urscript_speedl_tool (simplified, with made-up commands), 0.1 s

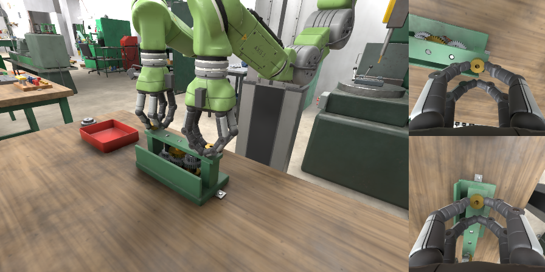R -117 210 503, 0 100 0, 47 0 88, 22, tips 19 -19 147, 18 19 147, -18 6 142, -18 -5 142. L 14 210 375, 0 100 0, 89 0 -45, 22, tips 19 19 147, 18 -18 146, -18 -5 142, -18 6 142. Base. Camera 1176, 1 44 90, 100 -3 0

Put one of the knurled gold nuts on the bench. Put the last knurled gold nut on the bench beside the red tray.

right: speedl(in_tool([0.000, 0.033, 0.000, 0.01, 0.02, -2.05]), a=5)
right: rq_move(242)
right: set_thumb([0.000, 0.000, 0.000])
right: set_index([0.000, 0.000, 0.000])
right: set_middle([0.000, 0.000, 0.000])
right: set_ring([0.000, 0.000, 0.000])
left: speedl(in_tool([0.006, 0.039, 0.007, 0.01, -0.01, -2.04]), a=5)
left: rq_move(241)
left: set_thumb([0.000, 0.000, 0.000])
left: set_index([0.000, 0.000, 0.000])
left: set_middle([0.000, 0.000, 0.000])
left: set_ring([0.000, 0.000, 0.000])
set_base([0.000, 0.000, 0.00])
